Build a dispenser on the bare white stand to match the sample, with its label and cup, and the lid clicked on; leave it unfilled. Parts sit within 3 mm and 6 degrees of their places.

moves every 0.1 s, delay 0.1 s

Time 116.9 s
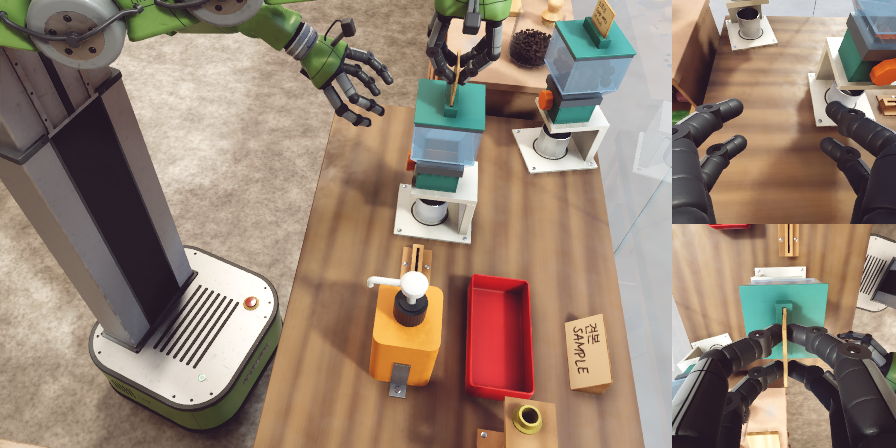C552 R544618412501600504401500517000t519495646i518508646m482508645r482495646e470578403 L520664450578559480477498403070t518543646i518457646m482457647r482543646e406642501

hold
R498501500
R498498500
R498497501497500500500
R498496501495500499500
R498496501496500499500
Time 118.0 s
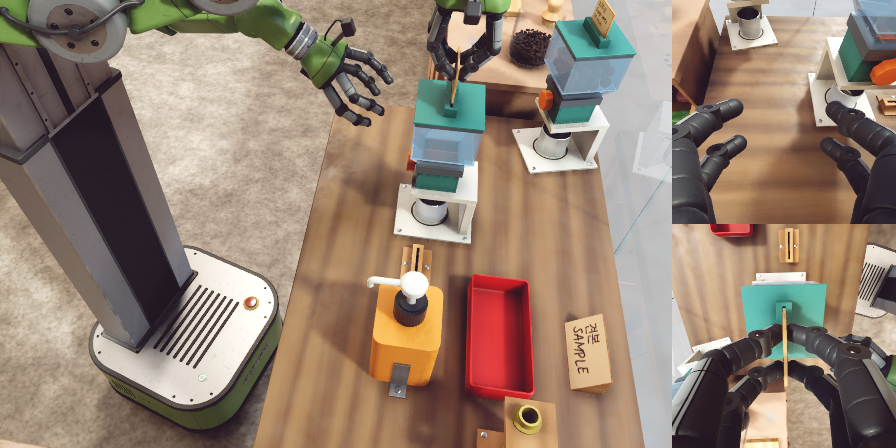C552 R544617413500600499401500517000t519495646i518508647m482508646r482494646e470576405 L520664450578559480477498403070t518543646i518457646m482457647r482543646e406642501

hold
hold
R498500499
R498500499
hold
hold
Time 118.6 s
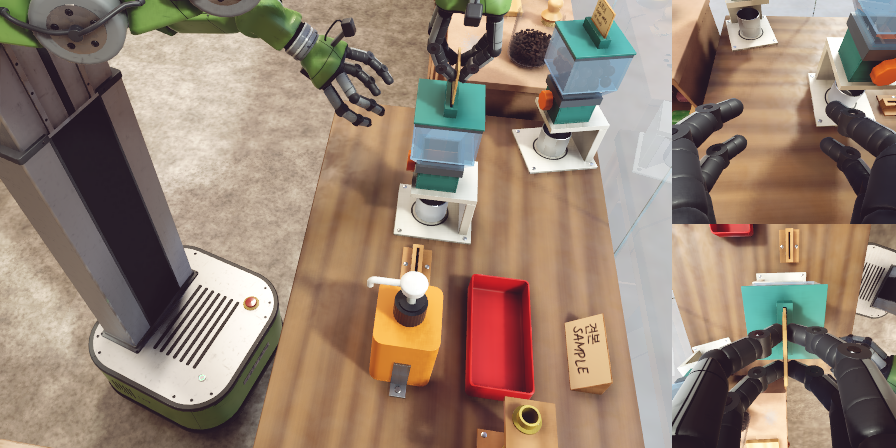C552 R544618412500600499401500517000t519495646i518508647m482508646r482494646e470576405 L520664450578559480477498403070t518543646i518457646m482457647r482543646e406642501

R498501499
R498502500
R498502501
R498502501
R498503500501500500500
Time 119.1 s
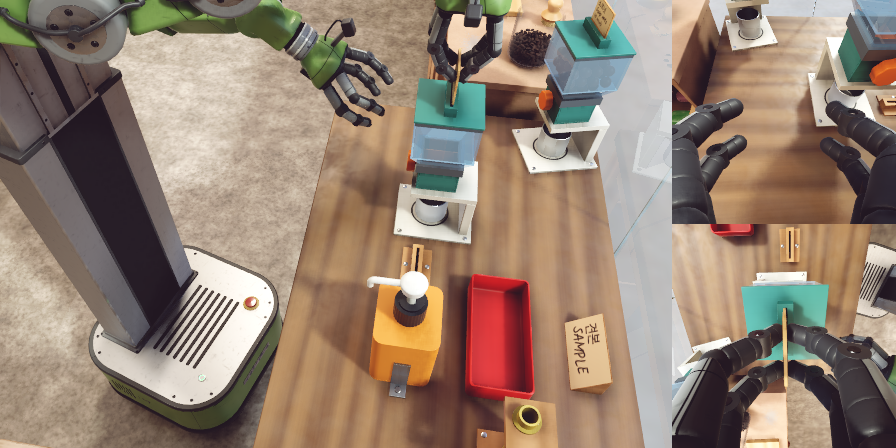C552 R545618413500600499401501517000t519495646i518508647m482508645r482494646e470576405 L520664450578559480477498403070t518543646i518457646m482457647r482543646e406642501

R498504499503500500500
R497505497503500500500
R497505497503500500500
R498505498
R498505499
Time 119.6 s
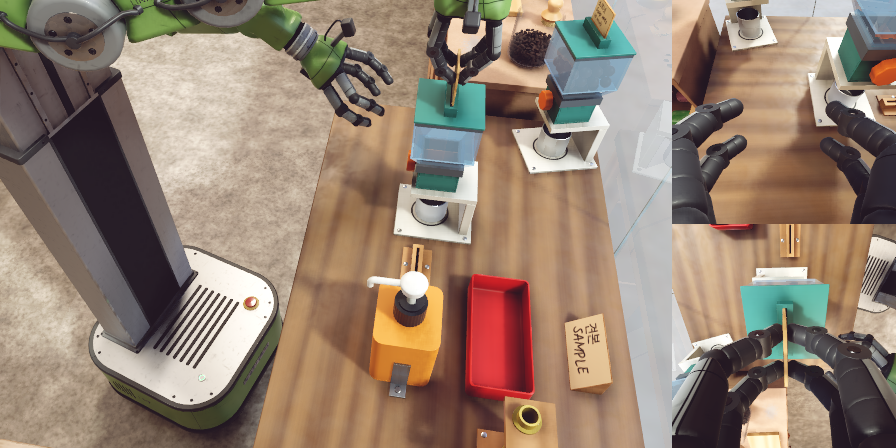C552 R544618412502600504401501517000t519495646i518508646m482508645r482495645e470578404 L520664449578559480477498403070t518543646i518457646m482457647r482543646e406642501

R498505500
hold
R498504500
R498500500
R498496500
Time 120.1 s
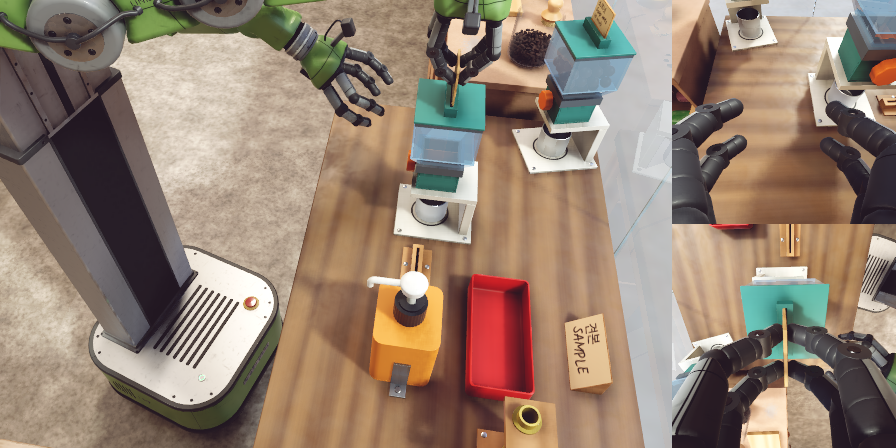C552 R544618412501600504401501517000t519495646i518508647m482508645r482495645e470578403 L520664450578559480477498403070t518543646i518457646m482457647r482543646e406642501

hold
R498498500
R497500500
hold
hold
